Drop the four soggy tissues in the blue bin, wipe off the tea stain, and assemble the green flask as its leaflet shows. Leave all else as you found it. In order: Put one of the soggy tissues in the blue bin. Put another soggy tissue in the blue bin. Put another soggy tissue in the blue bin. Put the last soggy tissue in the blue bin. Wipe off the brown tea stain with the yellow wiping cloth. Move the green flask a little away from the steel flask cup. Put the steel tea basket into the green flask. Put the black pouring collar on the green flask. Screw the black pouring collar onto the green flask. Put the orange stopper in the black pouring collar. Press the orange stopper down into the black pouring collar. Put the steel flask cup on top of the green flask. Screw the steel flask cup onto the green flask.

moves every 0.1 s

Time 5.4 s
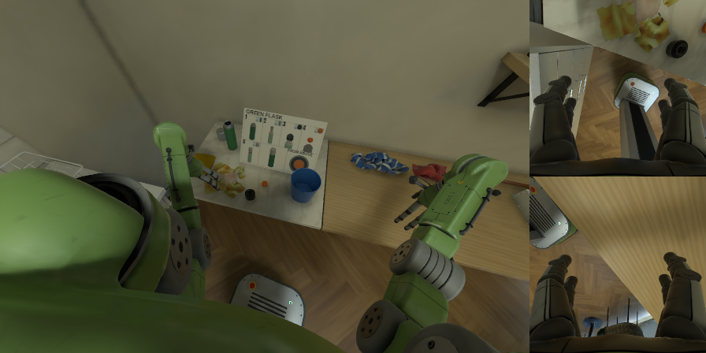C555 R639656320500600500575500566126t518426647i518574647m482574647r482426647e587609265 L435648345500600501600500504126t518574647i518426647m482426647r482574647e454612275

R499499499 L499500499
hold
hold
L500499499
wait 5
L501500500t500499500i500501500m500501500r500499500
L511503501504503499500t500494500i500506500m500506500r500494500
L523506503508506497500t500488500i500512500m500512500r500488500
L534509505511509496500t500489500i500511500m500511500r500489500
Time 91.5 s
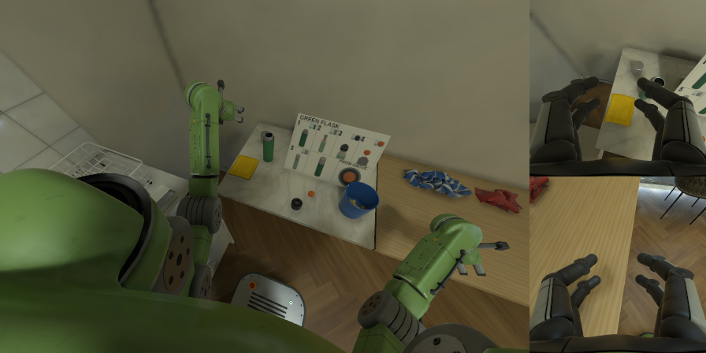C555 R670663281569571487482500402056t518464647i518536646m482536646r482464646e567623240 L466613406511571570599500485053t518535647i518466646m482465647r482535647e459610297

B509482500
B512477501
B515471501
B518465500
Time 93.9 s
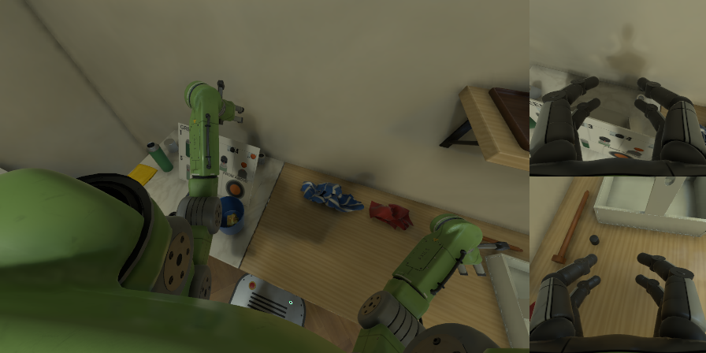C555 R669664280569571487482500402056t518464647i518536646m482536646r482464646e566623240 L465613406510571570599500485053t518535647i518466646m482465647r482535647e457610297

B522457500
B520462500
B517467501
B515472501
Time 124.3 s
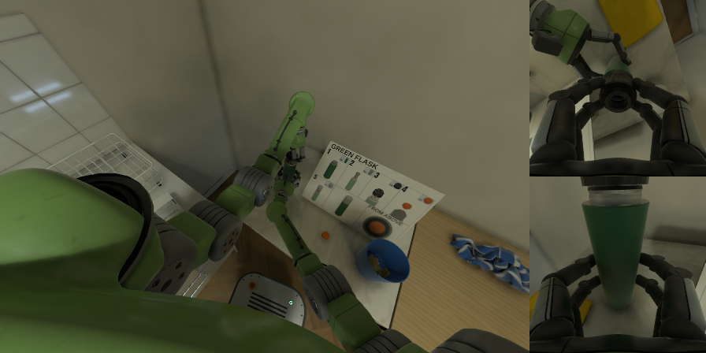C555 R529678379529524593596500470053t519466646i518535646m482533646r482467646e538632255 L530648381500600500475500597035t518526646i518475646m482475646r482526646e492609318

L500501499500553500500i502513496m502513496r502486496
L500501498500554500500i502514496m502513496r502486496
L500501498500554500500i502514496m502513496r502486496
L499501498501553500500i502514496m502513496r502486496
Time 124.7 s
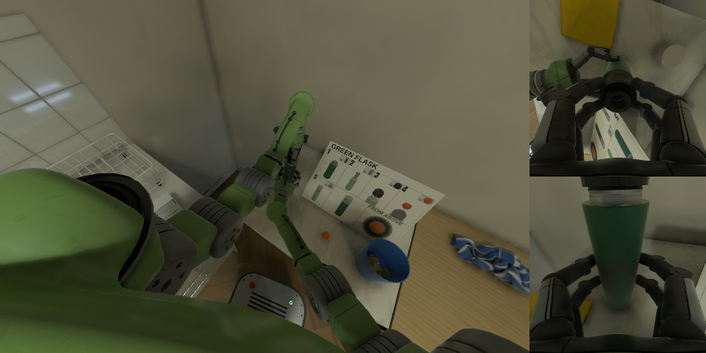C555 R529678379529524593596500470053t519466646i518535647m482533646r482467646e538632255 L530649382500600500549500587035t518526646i518475646m482475646r482525646e492611319

L500501498500551500500i502514496m502513496r502486496
L500501498500545501500t500493498i501510497m501510497r501490497
L500501499500528500500t500498499i500504499m500503499r500496499
Lt500501500i500499500m500499500r500501500
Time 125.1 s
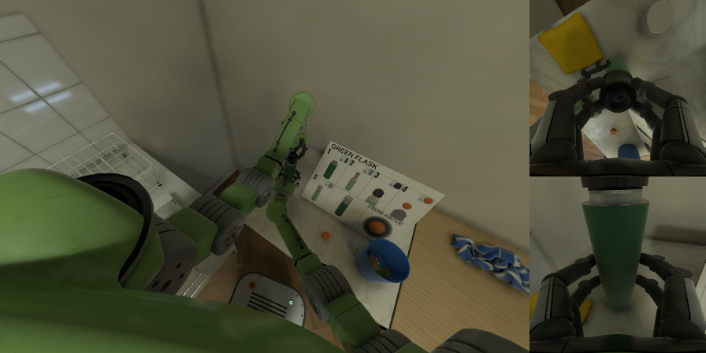C555 R529678379529524593596500470053t519466646i518535647m482533646r482467646e538632255 L530649382500600500589500545036t518526646i518474646m482474646r482526646e493612319

Lt500502500i500499500m500499500r500501500
Lt500502500i500499500m500499500r500502500
L499500498t500503500i500498500m500498500r500502500
Lt500504500i500497500m500496500r500504500
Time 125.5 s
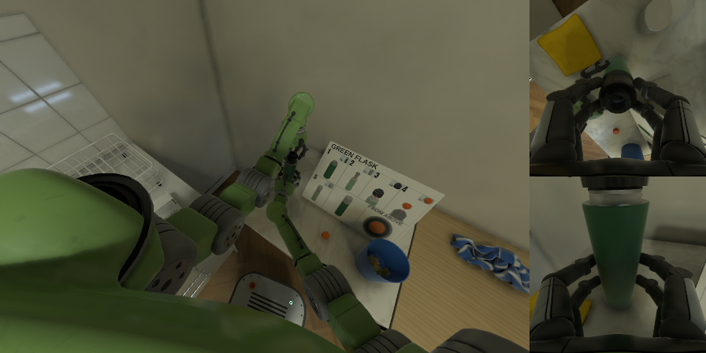C555 R529677379529524593596500470053t519466646i518535647m482534646r482467646e538632255 L530649381500600500590500544041t518529646i518472646m482472646r482528646e492613319

Lt500503500i500497500
Lr500503500
Li500498501m500498501
L500499498500498500500t500501501r500502501
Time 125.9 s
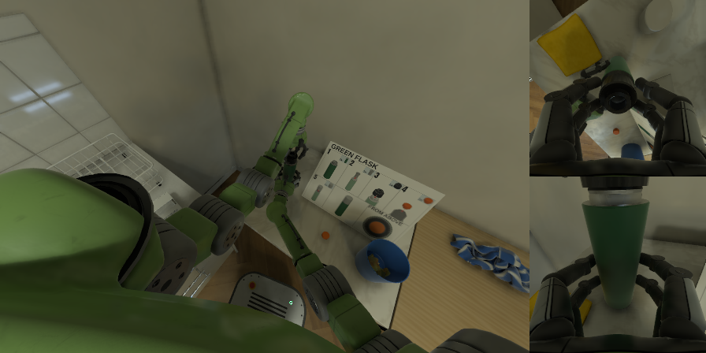C555 R529677379529524593596500471053t519466646i518535646m482534646r482467646e538632255 L530649381501600500590500544047t518532646i518469646m482468646r482531646e492613319

L500499498500482500500i500498501
L500499498500464500500i500499500
L500499499500453500500
L500499499500448500500
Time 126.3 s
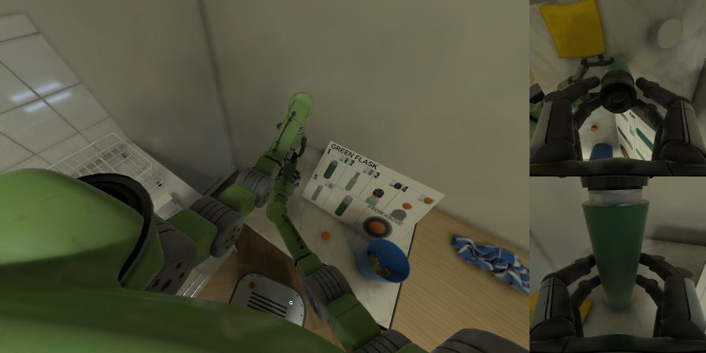C555 R529677379529524593596500471053t519466646i518535646m482534646r482467646e538632255 L530649381500600500564500577050t518533647i518467647m482467647r482533647e492612319

L500499498500446500500
L500498498500446500500
L499499498500446500500
L499499499500446500500
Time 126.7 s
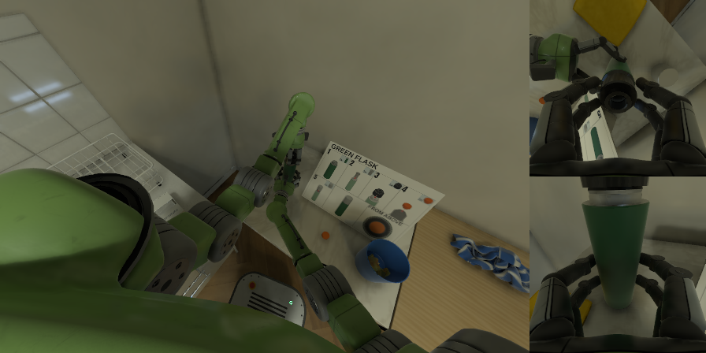C555 R529677379529524593596500471053t519466646i518535646m482534646r482467646e538632255 L530649381500600500492500600050t518533647i518467646m482467647r482533647e492609318

L500499499500446500500
L500499499500446500500
L500499498500446500500
L500499498500446500500
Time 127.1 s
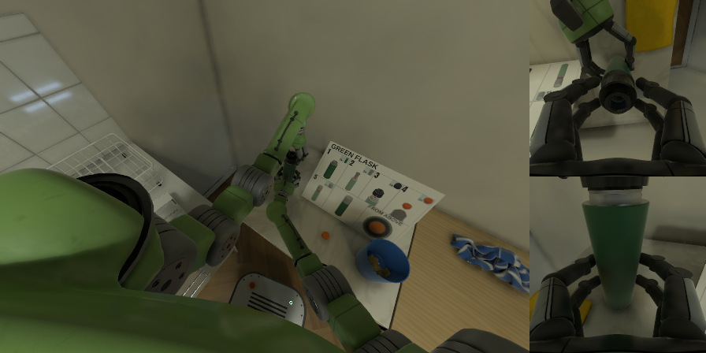C555 R529677379529524593596500471053t519466646i518535647m482534646r482467646e538632255 L530649381500600500424500565050t518533647i518467646m482467647r482533647e491606317

L500499499500446500500
L500499499500446500500
L500499499500446499500
L500499498500446499500
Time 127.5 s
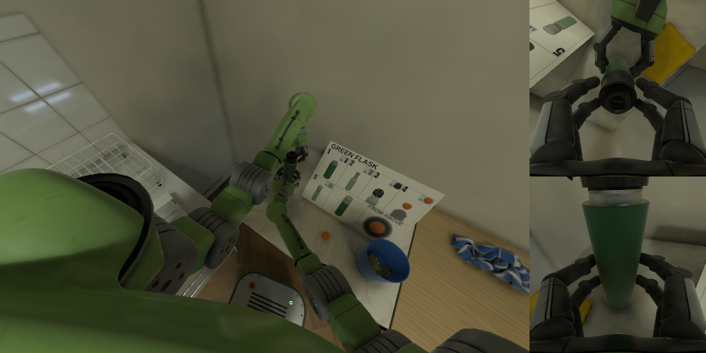C555 R529677379529524593596500471053t519466646i518535647m482534646r482467646e538632255 L530649381500600500400500493050t518533647i518467646m482467647r482533647e491602316

L499499499500446500500
L500499499500446500500
L500499499500446500500
L500499498500446500500
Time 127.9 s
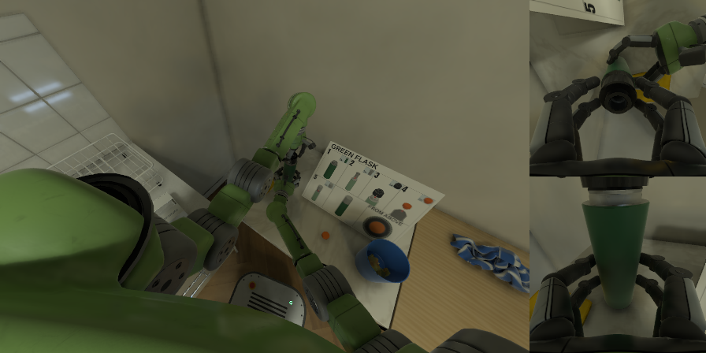C555 R529677379529524593596500471053t519466646i518535647m482534646r482467646e538632255 L530649381500600500434500425050t518533647i518467646m482467647r482533647e491597316

L500499498500446500500
L500499498500446500500
L500499499500446500500
L499499499500446500500
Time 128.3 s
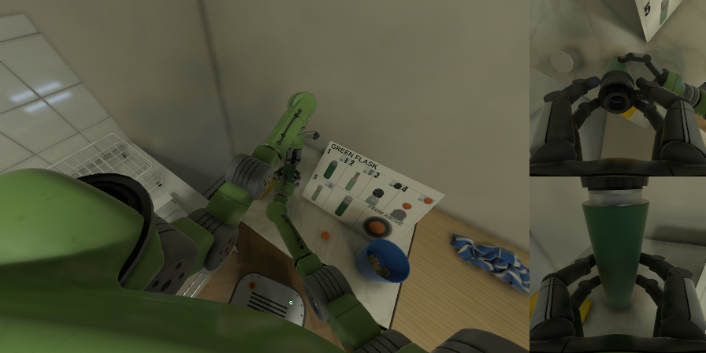C555 R529677379529524593596500471053t519466646i518535646m482534646r482467646e538632255 L530649381500600500506500400050t518533647i518467646m482467647r482533647e490592315

L500499499501446500500
L500499499501446500500
L500499498500446500500
L500499499500446499500
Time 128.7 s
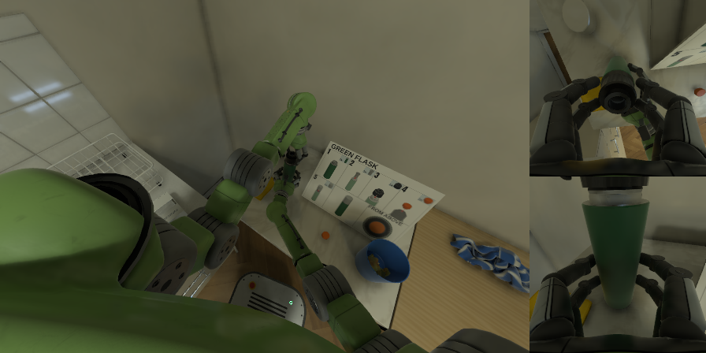C555 R529677379529524593596500471053t519466646i518535646m482534646r482467646e538632255 L530649381500600500574500433050t518533647i518467646m482467647r482533647e490587315

L500499499500449500500
L499499498500455500500
L500499498500472500500
hold
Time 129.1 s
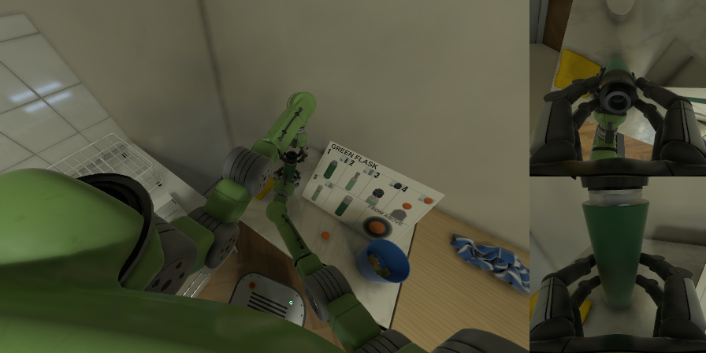C555 R529677379529524593596500471053t519466646i518535647m482534646r482467646e538632255 L530649381500600500599500488050t518533647i518467646m482467647r482533647e490586315

L500499499
Lt500497500i500503500m500503500r500497500e501525501
Lt500495500i500505500m500505500r500495500
Lt500494500m500505500r500495500
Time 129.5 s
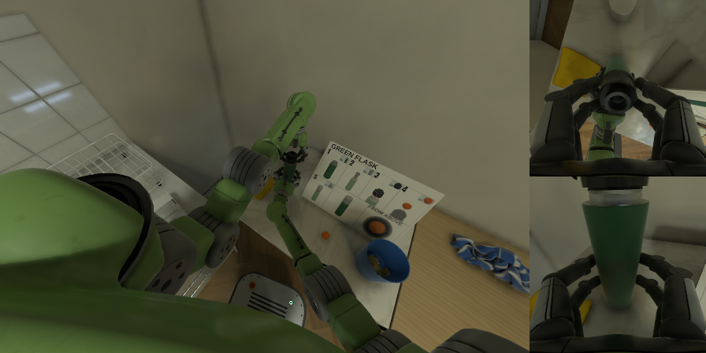C555 R529677379529524593596500471053t519466646i518535646m482534646r482467646e538632255 L530649381500600500599500489045t518530647i518469647m482470647r482531647e490586315

Li500505500m500505500r500495500
Lt500496499i500504499m500505499r500495499
Lt500493498i500510498m500510498r500490498
Lt500489497i500514496m500515496r500485496
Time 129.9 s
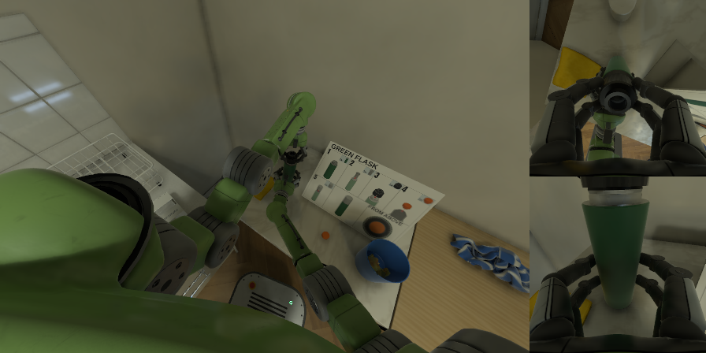C555 R529677379529524593596500471053t519466646i518535646m482534646r482467646e538632255 L530649381500600500599500489037t518526647i518473646m482473647r482526647e490586315

Rm501468489r501531490 Li500514496r500486496
Lt500491497m500513496r500487496
Lt500493498i500511497m500511497r500489497
Lt500494498i500509498m500510497r500491497
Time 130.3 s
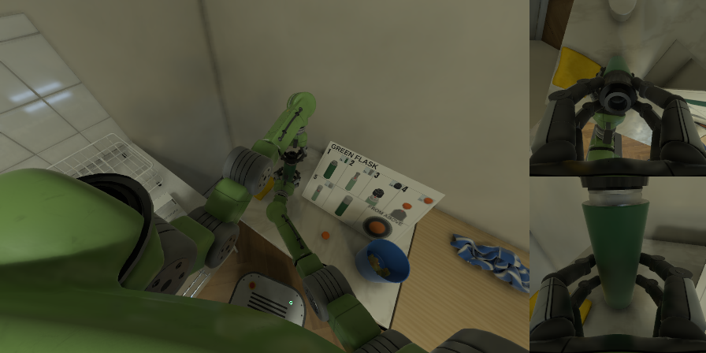C555 R529677379529524593596500471053t519466646i518535646m482533646r482467646e538632255 L530649381500600500599500489036t519525646i518474646m482474646r482526646e490586315

Lm500509497
hold
Lt500492498i500511497m500511497r500489497
Lt500491498i500513497m500513497r500487497
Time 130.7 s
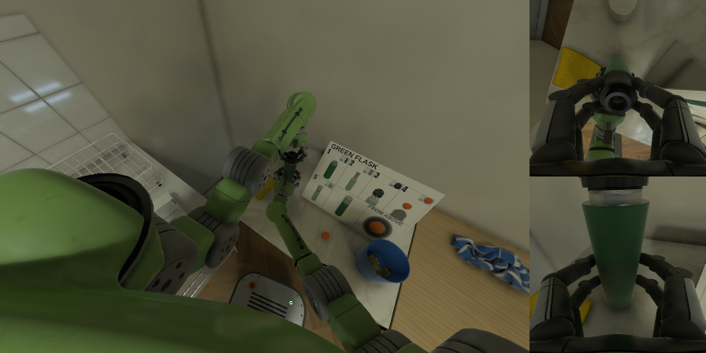C555 R529677379529524593596500471053t519466646i518535646m482533646r482467646e538632255 L530649381500600500599500489036t519526646i518474646m482474646r482526646e490586315

L500498498m500513496r500487496
Lt499491497
Li500512497m500512497r500488497
Lt500493498i500511497m500511497r500489497
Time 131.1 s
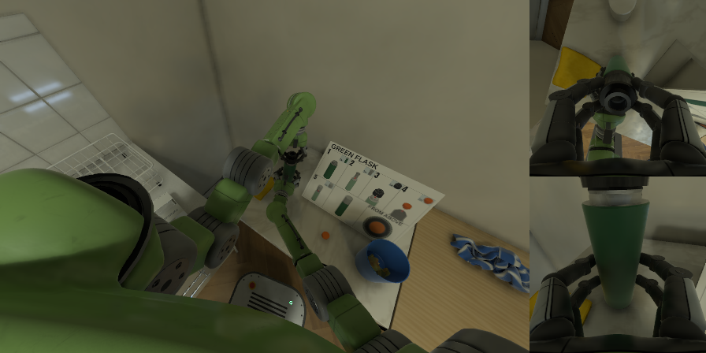C555 R529677379529524593596500471053t519466646i518535646m482533646r482467646e538632255 L530649381500600500599500489036t518525646i518474646m482474646r482526646e490586315

hold
hold
Re500499501 L500498499500518500500e501510501
L500498499500537500500
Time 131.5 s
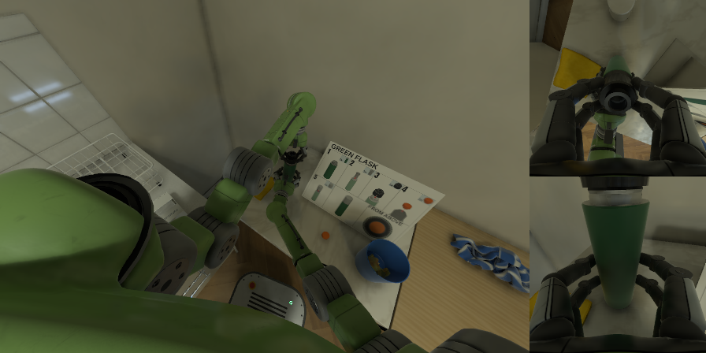C555 R529677379529524593596500471053t519466646i518535646m482533646r482467646e538632255 L530649381500600500598500480036t519525646i518474646m482474646r482526646e490588315

R500500499 L500499498500549500500
L500498498501552500500t499491497i500513496m500513496r500487496
L500498499500554500500
L500498499500554500500
